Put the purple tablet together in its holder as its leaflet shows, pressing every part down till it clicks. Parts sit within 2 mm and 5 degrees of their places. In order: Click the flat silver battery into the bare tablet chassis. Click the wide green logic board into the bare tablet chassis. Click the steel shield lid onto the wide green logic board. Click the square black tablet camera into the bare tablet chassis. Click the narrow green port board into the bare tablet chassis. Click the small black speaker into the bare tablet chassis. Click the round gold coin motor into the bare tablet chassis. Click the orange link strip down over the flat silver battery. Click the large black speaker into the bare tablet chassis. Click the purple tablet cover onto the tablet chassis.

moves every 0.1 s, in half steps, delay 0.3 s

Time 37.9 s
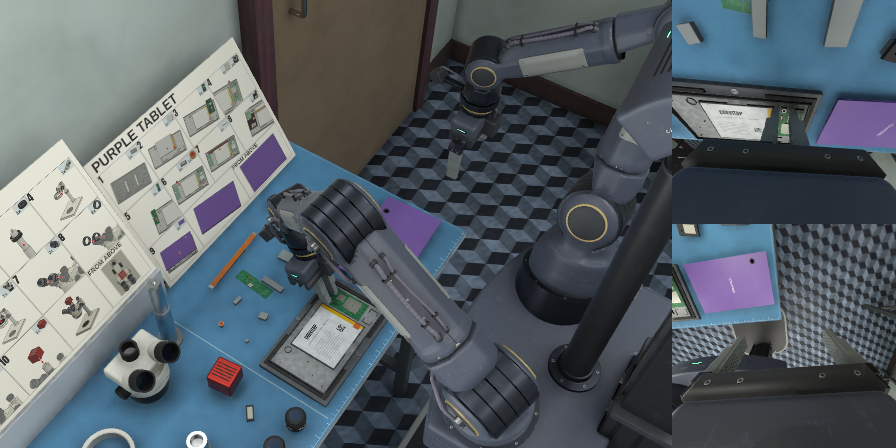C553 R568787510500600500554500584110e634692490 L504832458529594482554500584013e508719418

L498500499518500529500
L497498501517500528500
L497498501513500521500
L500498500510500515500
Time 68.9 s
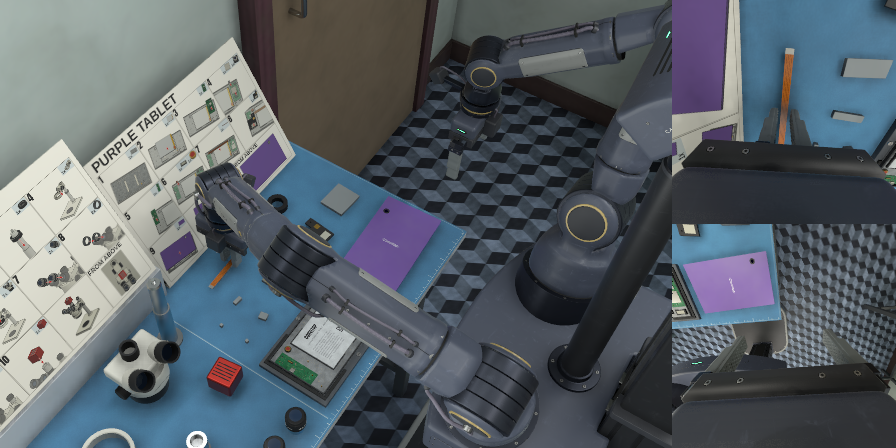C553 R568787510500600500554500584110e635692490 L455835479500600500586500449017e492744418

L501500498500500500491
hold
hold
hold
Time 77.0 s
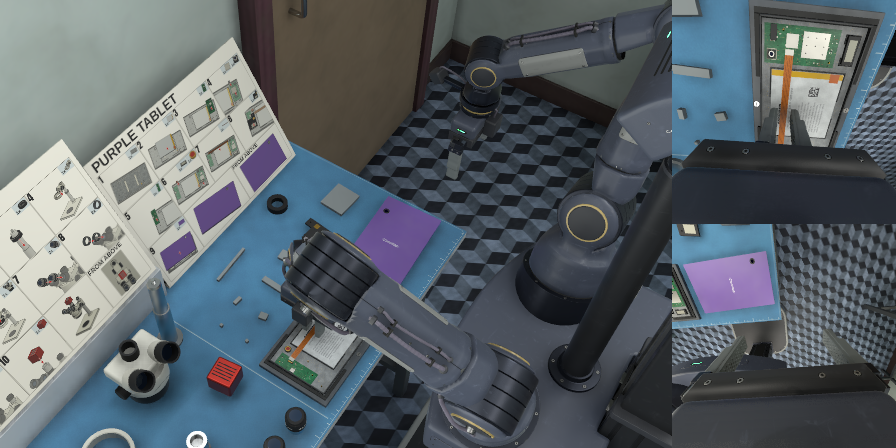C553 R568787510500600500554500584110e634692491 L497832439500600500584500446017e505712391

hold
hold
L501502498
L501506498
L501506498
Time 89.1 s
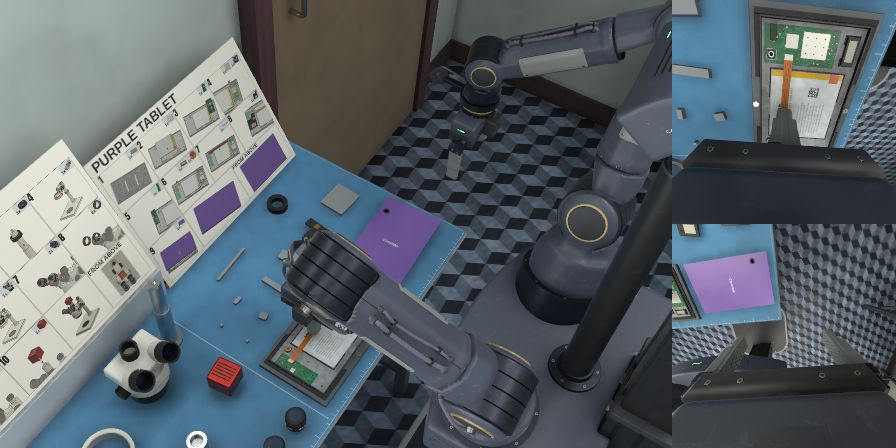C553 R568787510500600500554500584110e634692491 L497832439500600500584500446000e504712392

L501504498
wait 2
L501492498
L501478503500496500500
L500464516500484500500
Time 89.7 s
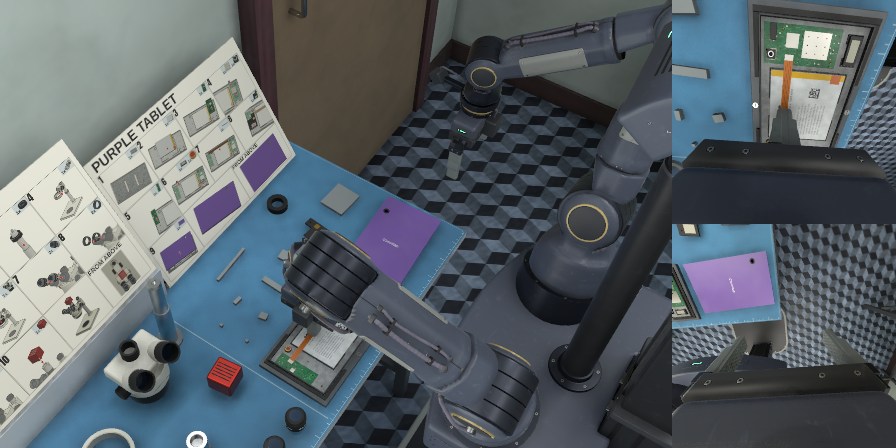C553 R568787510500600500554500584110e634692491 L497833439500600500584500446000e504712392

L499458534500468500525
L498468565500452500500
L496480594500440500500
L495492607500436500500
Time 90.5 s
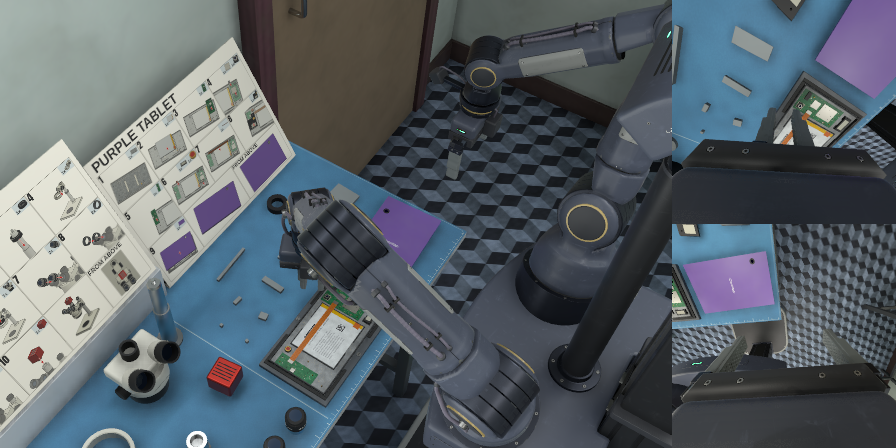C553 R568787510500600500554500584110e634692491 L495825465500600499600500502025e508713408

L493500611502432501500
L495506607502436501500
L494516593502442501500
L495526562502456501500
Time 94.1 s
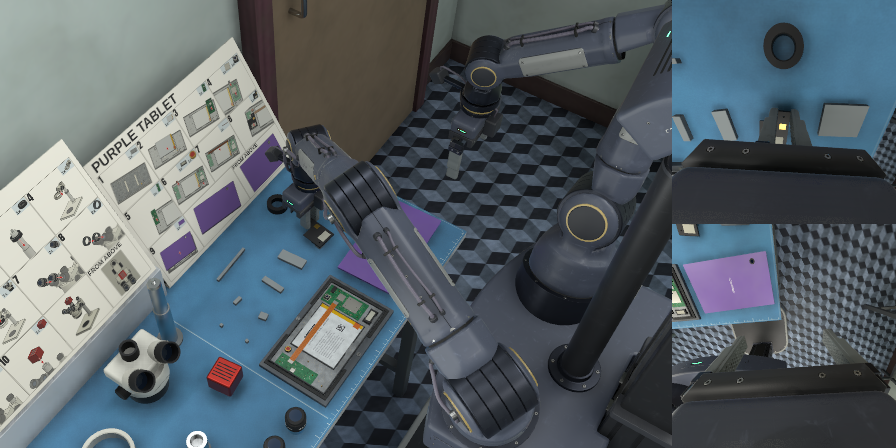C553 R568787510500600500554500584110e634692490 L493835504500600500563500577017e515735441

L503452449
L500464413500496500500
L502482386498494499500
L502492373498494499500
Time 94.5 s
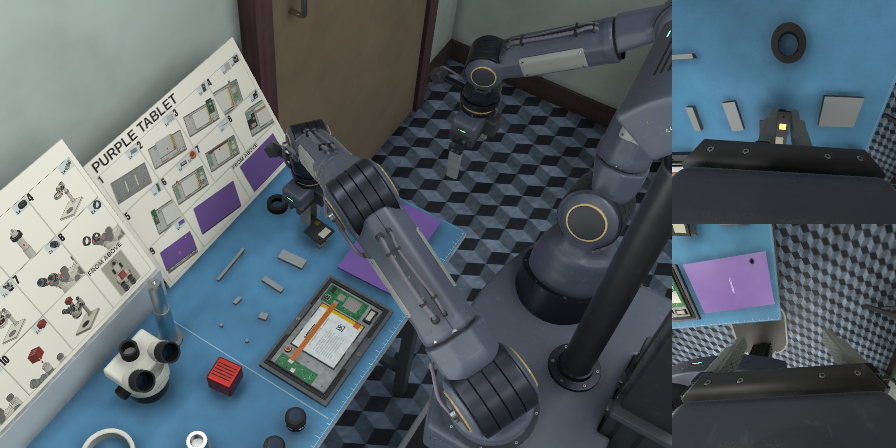C553 R568787510500600500554500584110e634692490 L493828501500600500563500578017e515731438

L504496367
L505498365500496500500
L504498367500494500500
L505498365498494499500
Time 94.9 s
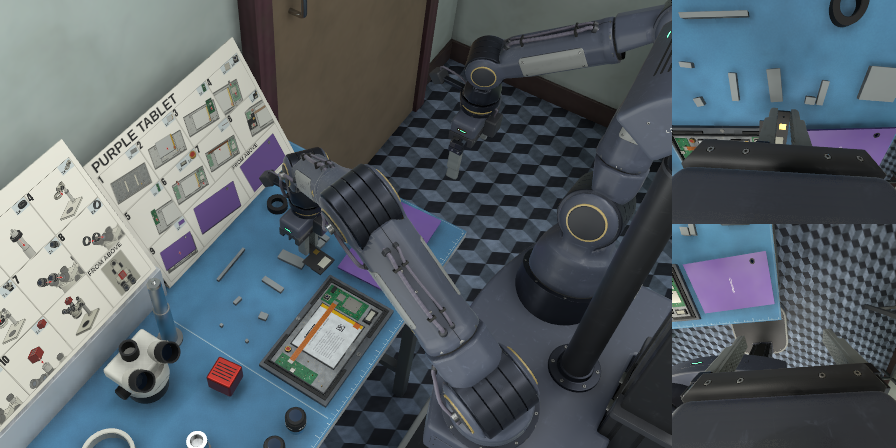C553 R568787510500600500554500584110e634692490 L493824477500600500560500580017e514717423

L504500367498494499500
L503504371
L505508377499496502500
L504520406499496502500
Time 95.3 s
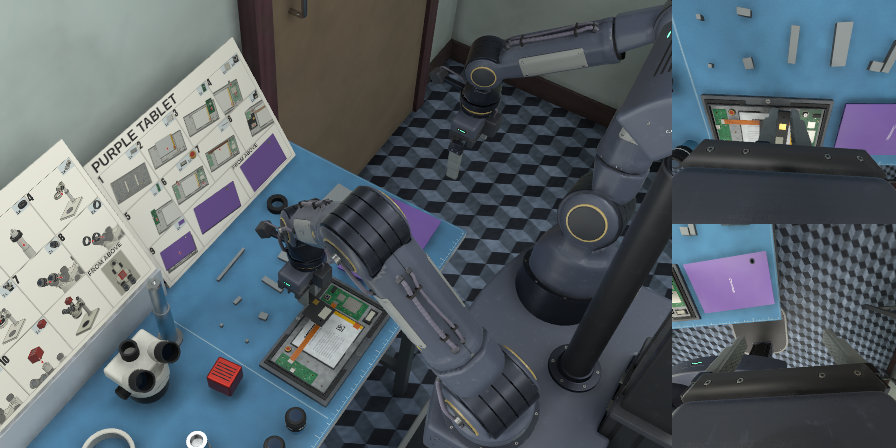C553 R568787510500600500554500584110e634692490 L494824445500600500556500583017e515705401

L503530442
L500530470498498499500
L500518491
L501508498
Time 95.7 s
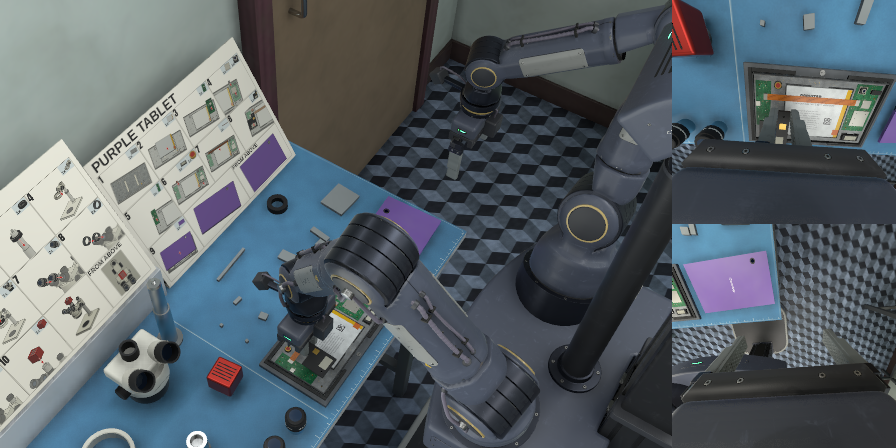C553 R568787510500600500554500584110e634692491 L494829425500600500554500584017e516703391

hold
hold
L503502499
L503506499500498500500
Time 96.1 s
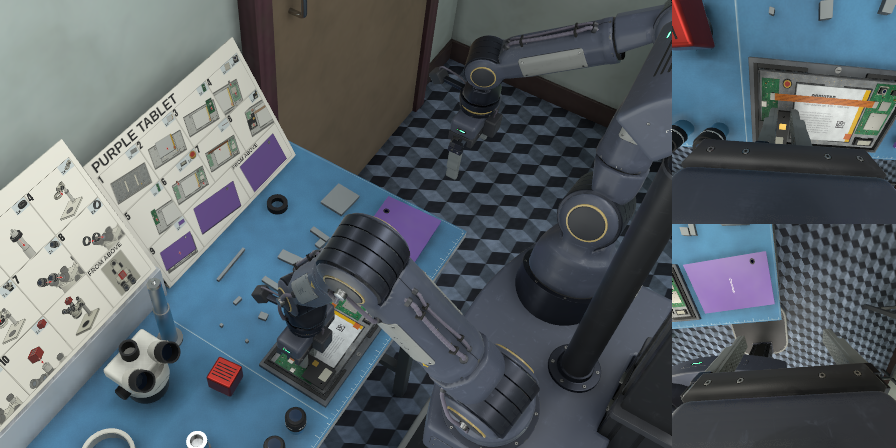C553 R568787510500600500554500584110e634692491 L494831424500600500554500584017e514704392

L500508500
L500506500
hold
L503500499500500500514
L501500498500500500506
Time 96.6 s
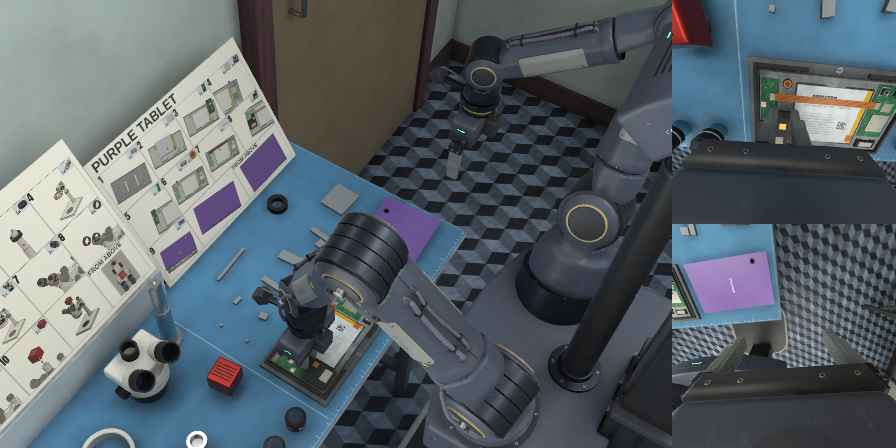C553 R568787510500600500554500584110e634692491 L494833424500600500553500585017e513705394

hold
hold
hold
hold
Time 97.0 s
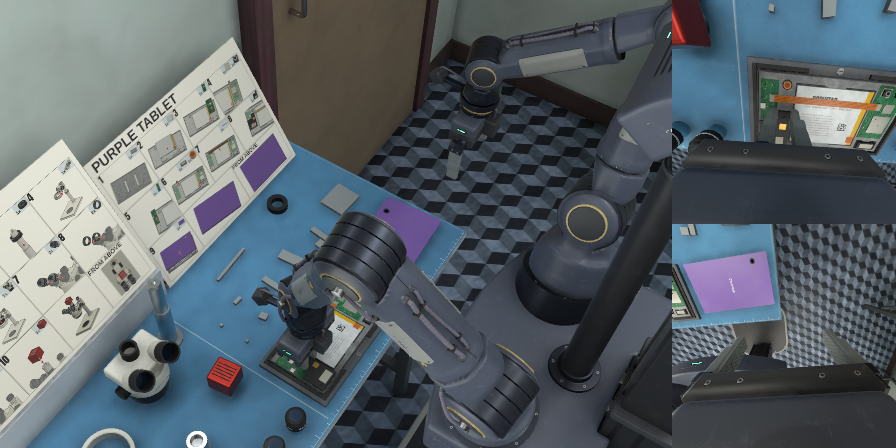C553 R568787510500600500554500584110e634692491 L494833424500600500553500585023e513705394

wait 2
L503494499
L504490497
L509492489
L517496478
L520498472
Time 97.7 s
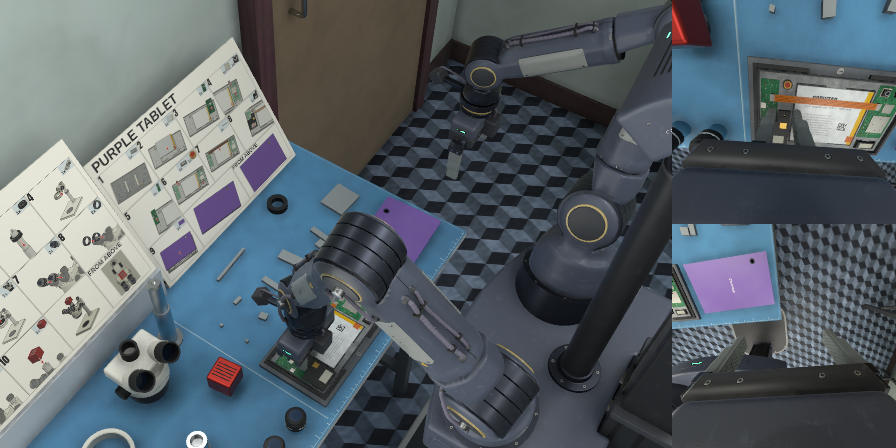C553 R568787510500600500554500584110e634692491 L494833424500600500553500585023e513705394

L520498472
L512502482
L504506493
L501506498
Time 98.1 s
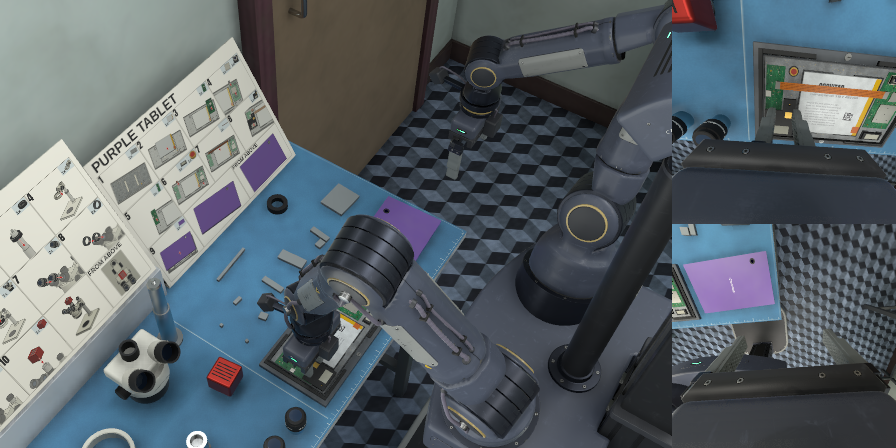C553 R568787510500600500554500584110e634692491 L498832419500600500553500585023e516703391

L501506498
L503504499
L503504499
hold
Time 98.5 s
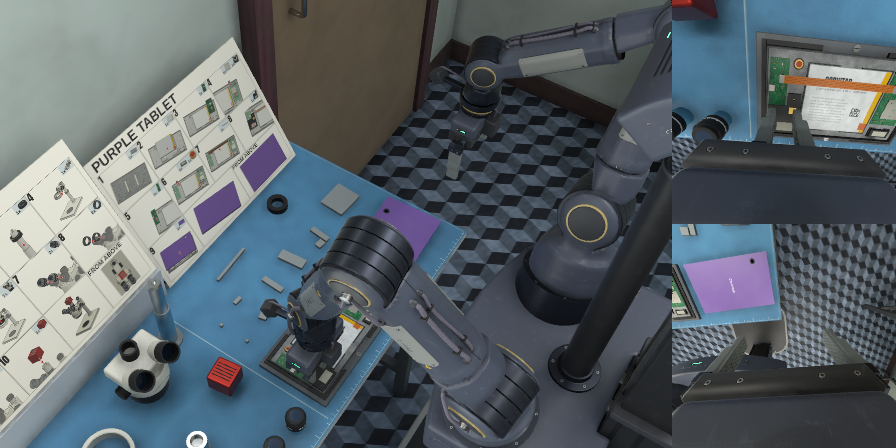C553 R568787510500600500554500584110e634692491 L498833418500600500553500585023e515703391

hold
R497508501 L503492499
R491518504 L503476504e510490478
R483534506 L511462522
R475548509500498500460 L522456547500498500477
R464566514500498500460 L537468578
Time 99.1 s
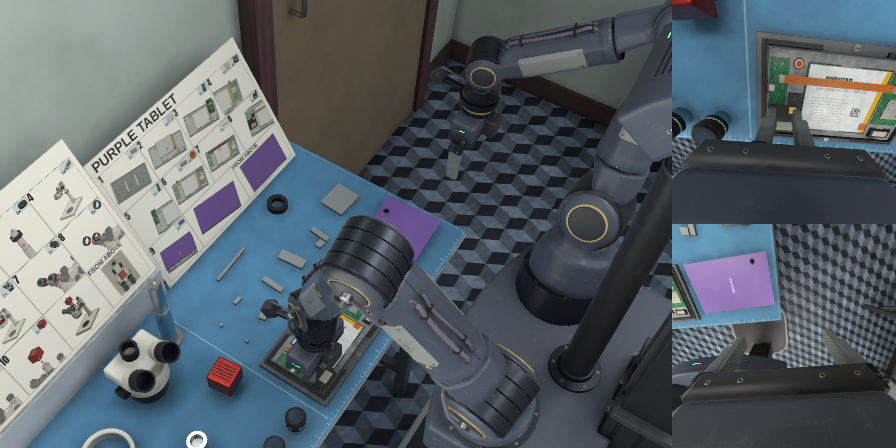C553 R567789510500600500554500584110e632692492 L498832418500600500553500585023e516702389

R458580518502498501460 L546484602500498500500
R453592519501496503460 L553496614500498500500
R454594518499496502460 L553498614500498500500
R460596514500498500460 L555502618502498501500
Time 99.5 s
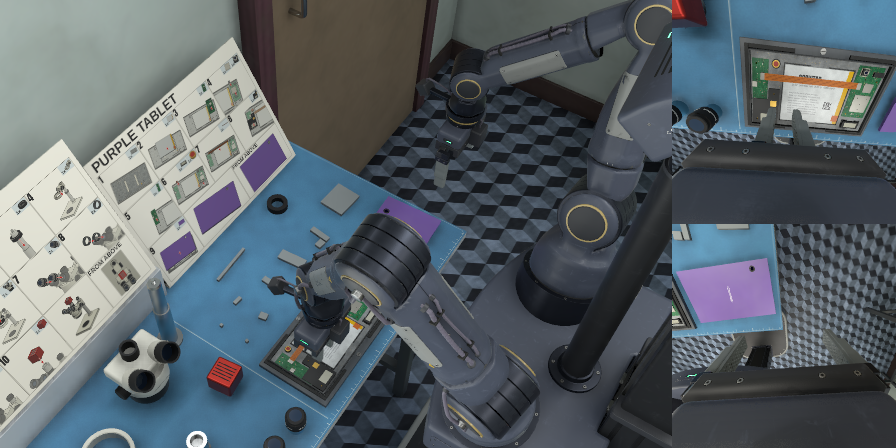C553 R560801513501600500553500585100e618694501 L504825431500600500552500585009e521700395

R470590513502498501460 L550510608502498501500
R484572505501498503460 L537522581503498499500
R495552502501498503460 L524534548501498498500
R501530498502500501473 L512532520
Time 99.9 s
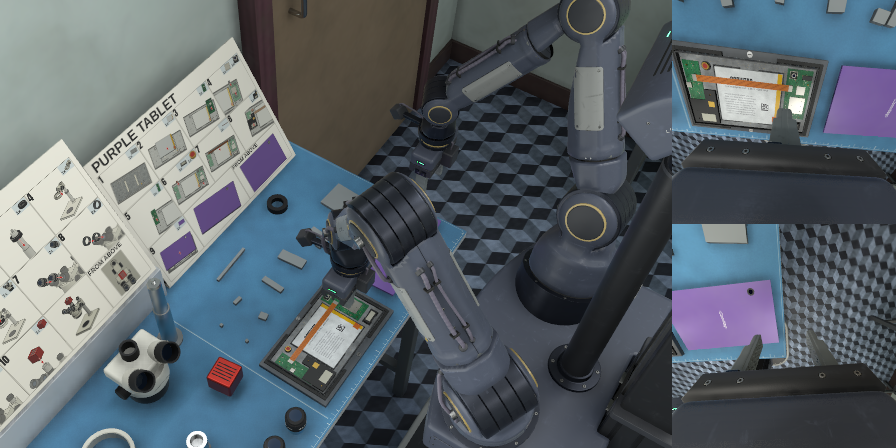C553 R552819516501600499551500586056e602700510 L514825453500600499551501586000e524702409

R501514498 L504518505
L501506498
R501500498 L499502497
hold
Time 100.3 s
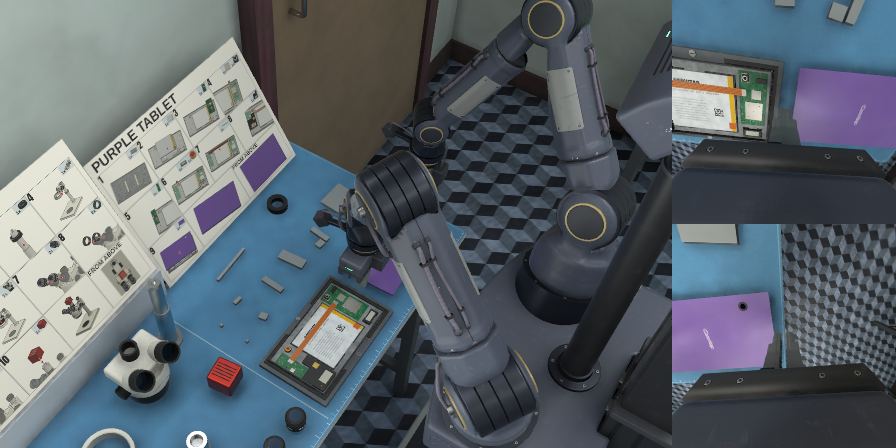C553 R550831517500600500550500586000e592707514 L520831465500600499550500587000e525708422

hold
R499506497500498500500 L501506498
R497512496 L502512501
R499514497 L502514501
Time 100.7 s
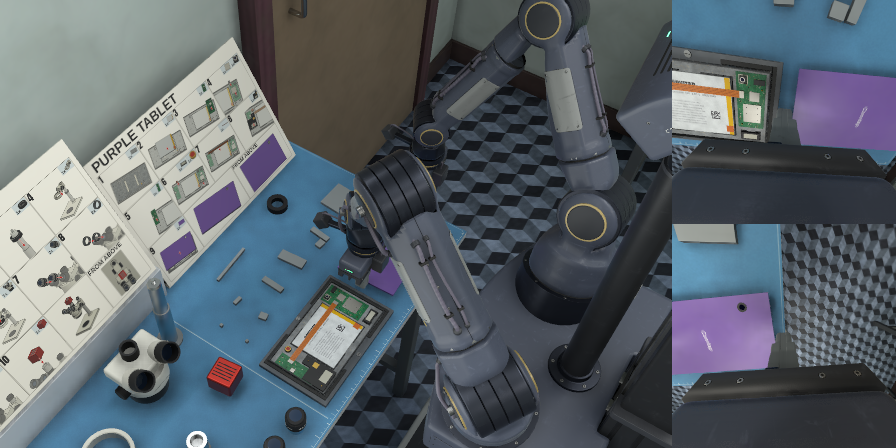C553 R550832517500600500550500586000e591707514 L519832465500600500550500587000e525708422

R499512497 L500510500
R500506496 L501506498
R498502495 L503504499
R498500495 L505502503
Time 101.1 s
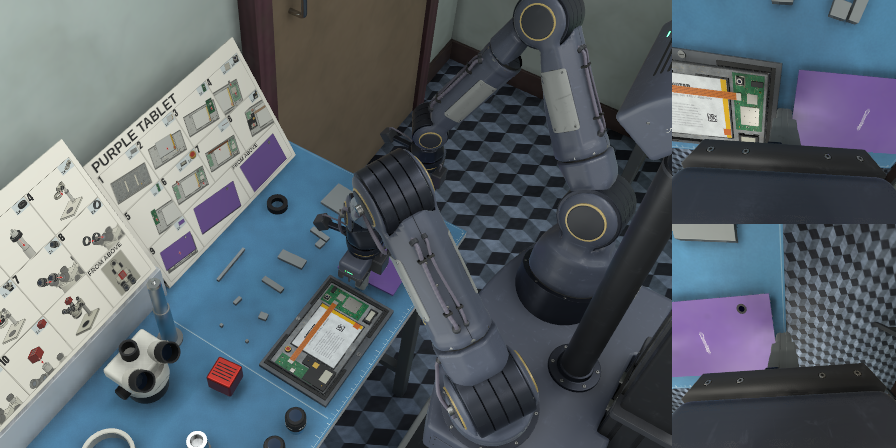C553 R549835517500600500550500587000e589708515 L520834466500600500550500587000e525710424

R498500492 L506500506
R498500492 L506500506
R498498492 L504498505
R497498489 L506498506
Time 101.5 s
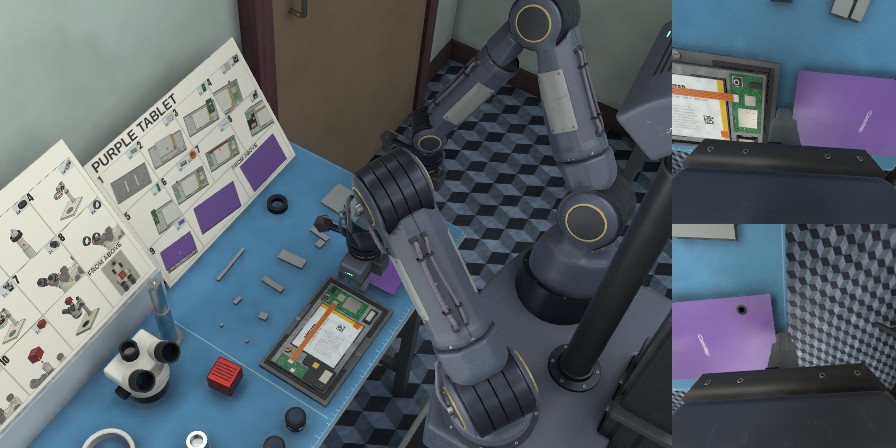C553 R549835516500600500550500587000e588709515 L520835466500600500550500587000e525710425

R495500488 L505498507
hold
L507500508
hold
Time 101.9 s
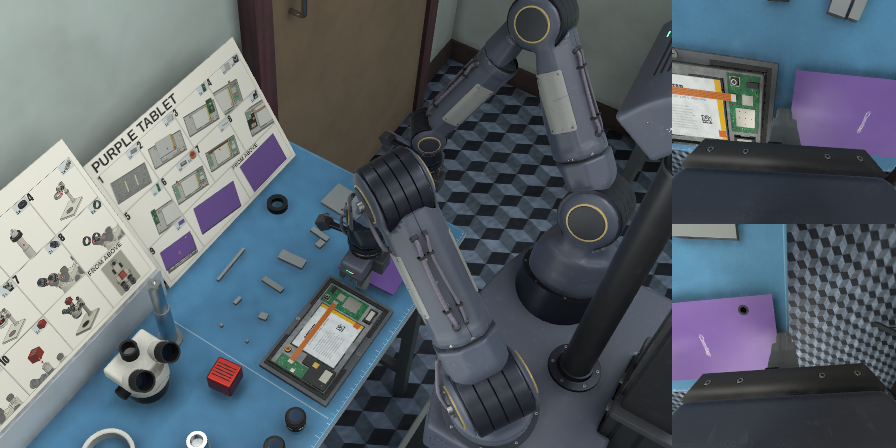C553 R549835516501600501550499587000e587708514 L520835467500600499550501587000e526710426

hold
R495488488 L507488508
R494474485 L504474505
R485458473 L497456494504502500500
R477452455 L486450476
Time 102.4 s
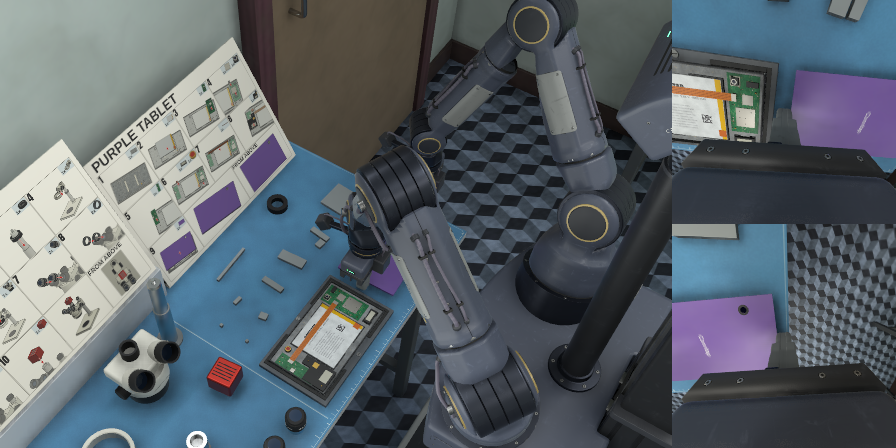C553 R549835516501600501550499587000e588708514 L520835466500600498550502587000e526710426

R463464431497502501500 L472464452505502498500
R451480411 L460480432
R446492401 L454492422504502497500
R445496398 L453496421
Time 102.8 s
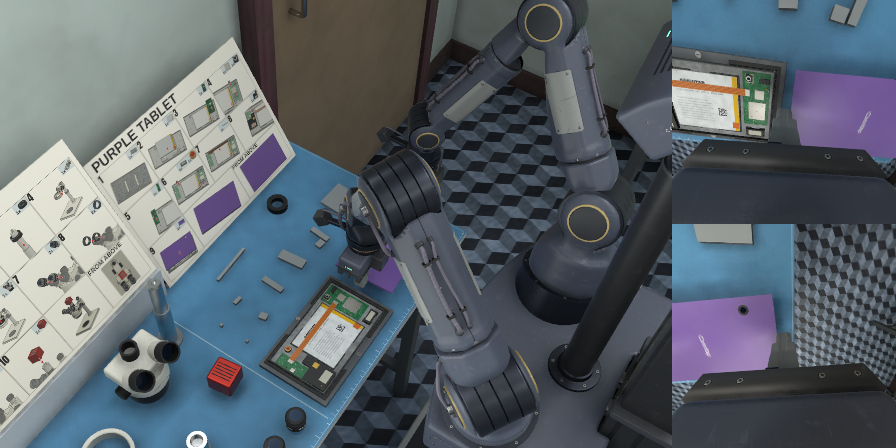C553 R547828513501600501550498587000e591705511 L518828463499600498550502586000e526706419

R447498399497502505500e451508465 L453496421503504499500
R447498399 L454496422
R445496398 L454498419
R446496401496500503500 L455498420504502497500
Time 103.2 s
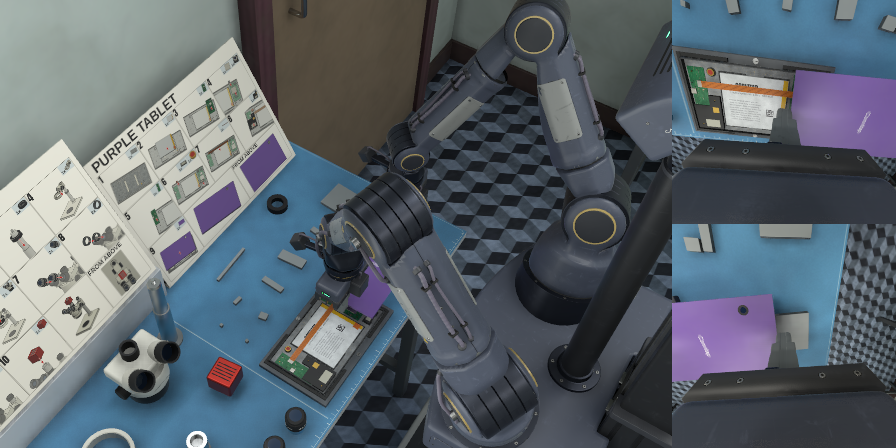C553 R536826493502600501551498586000e579705501 L507826444499600499551501586000e521702403

R447500399495502504500 L455500420
R448504404 L457504425503502499500
R457516421 L468516443
R471524445 L480526466503502499500
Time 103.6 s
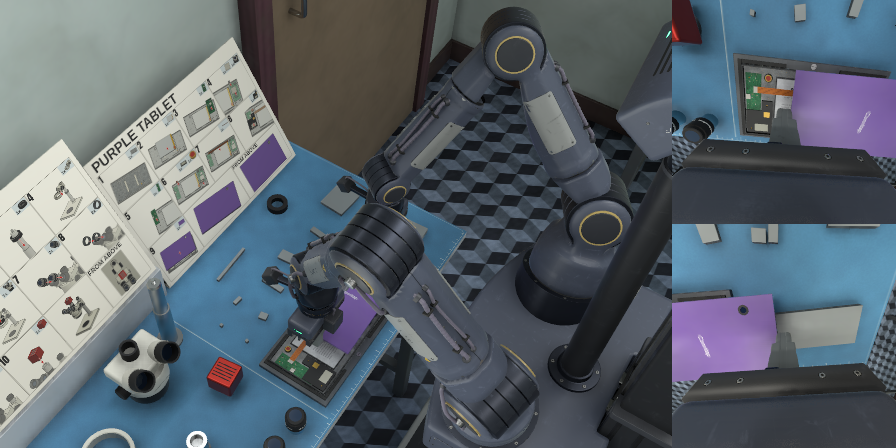C553 R526826474502600502552497585000e569707491 L496826426500600499553501585000e517701389

R484522468 L495524488
R491514483 L503514502
L507506508
R494500490498500503500 L507502508
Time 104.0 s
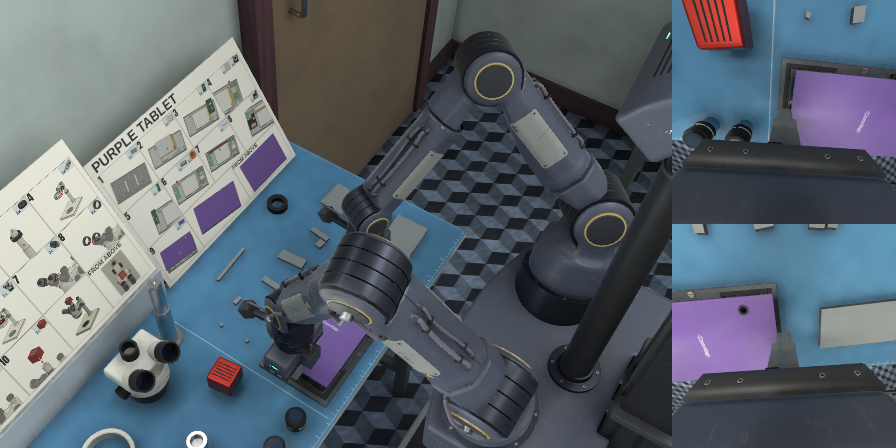C553 R519831462502600501553498585000e561711484 L488830414500600500553501584000e514704385

hold
R494496490
hold
hold
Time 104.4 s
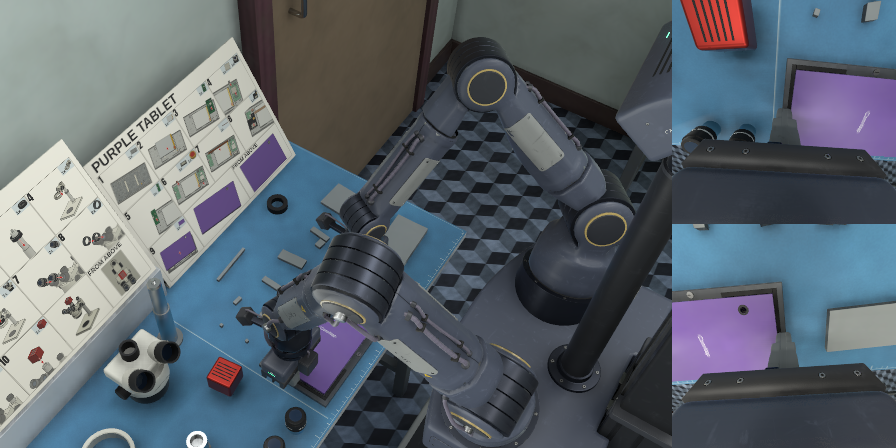C553 R519832462502600502553498585000e560712483 L488832413499600499553501585000e513704386

R496496491 L508500511
R495498493 L508504511
R495500493 L508504511
R494502490 L506504510
R495502488 L507504508
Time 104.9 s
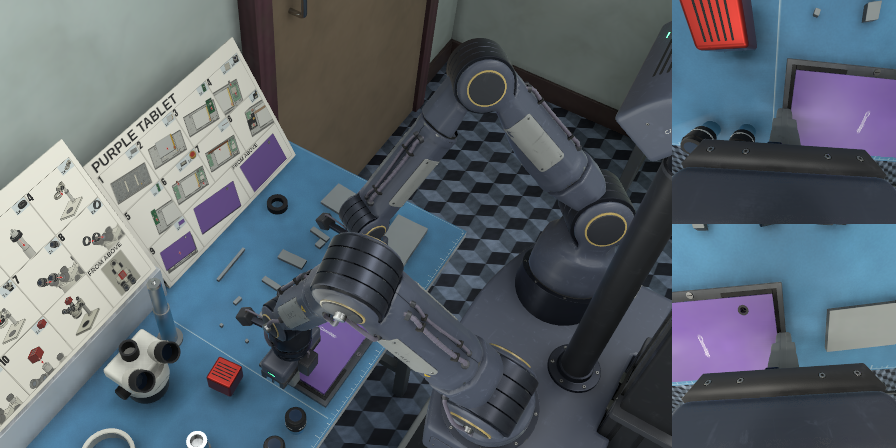C553 R519832462502600502553498585000e560712484 L488833414499600499553501585000e512704386

R494500490 L507504508
R494500490495500504500 L507504508
R494502490 L507504508
R494502490 L507504508
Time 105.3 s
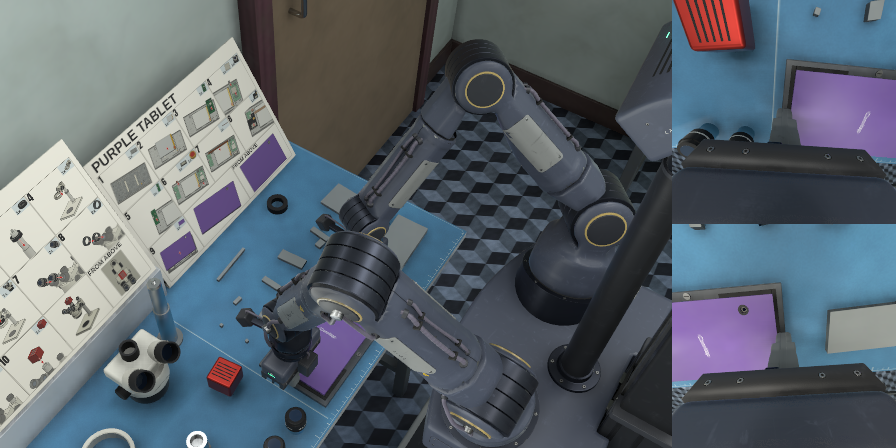C553 R519833462502600502553497585000e560712483 L488834414499600499553501584000e512705387

R494502490 L507506508
hold
hold
R497500494 L506502506
R499498497 L503500502
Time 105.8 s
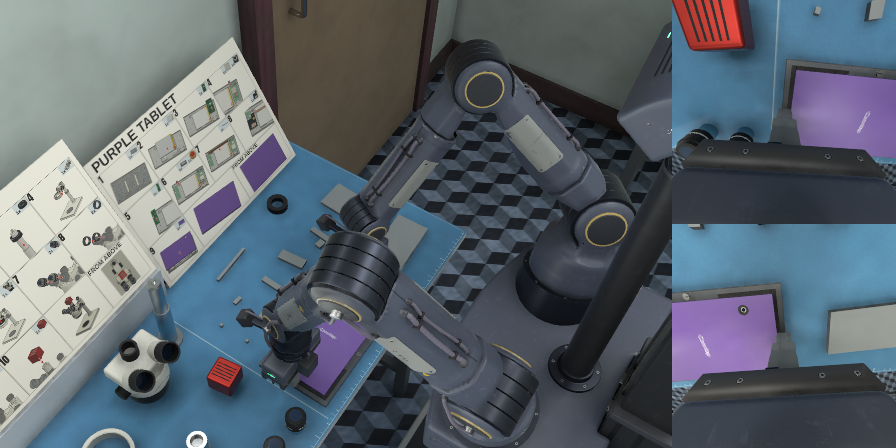C553 R519834462501600501554498584000e560713484 L488834414499600499553501584000e511705387

R503494502 L499498497
R505490507 L498494492
R505482507 L498482492
R505470503 L500468496
R504448500 L503448499
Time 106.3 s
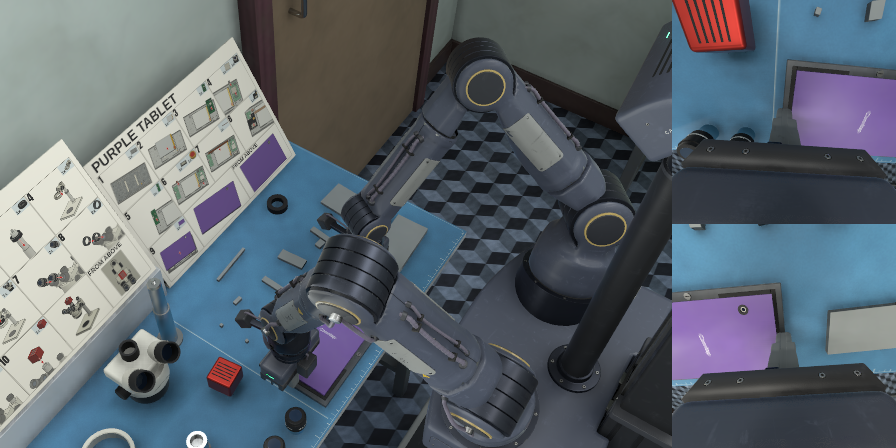C553 R519833463500600500553500585000e561712485 L487834413500600500554500584000e511705385

R505428498500500500540 L505428498500500500540
R516408495500500500540 L513408489500500500540
R530398492500500500540e574456516 L521398479500500500540
R545410489500500500540 L530410466500500500540
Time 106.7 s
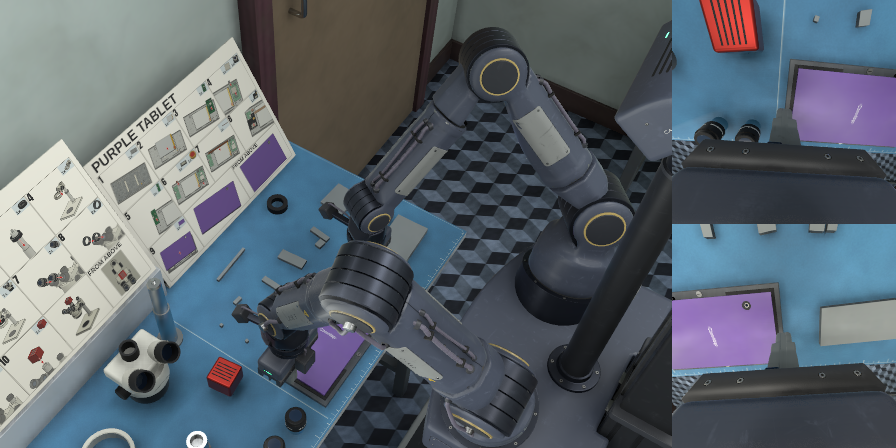C553 R520823463500600500553500585000e568706486 L488823412500600501554500584000e519700379

R552430488500500500540 L536430460498500499540
R545456489501500498540 L533456466498500499540
R532474493501500498540 L523472476500500500540
R516488495500500500540 L512488486500500500540
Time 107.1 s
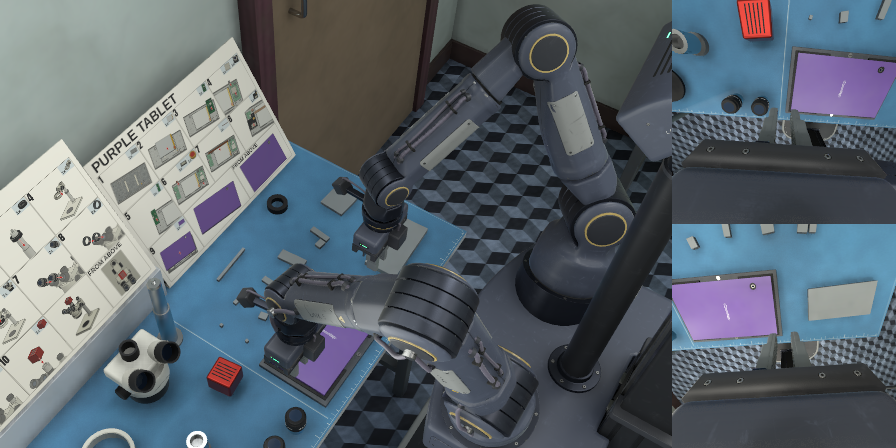C553 R528804461499600500553500585034e584697489 L493805406500600501554500584032e536693366

R508496498500500500528 L505496496498500499529
hold
hold
hold
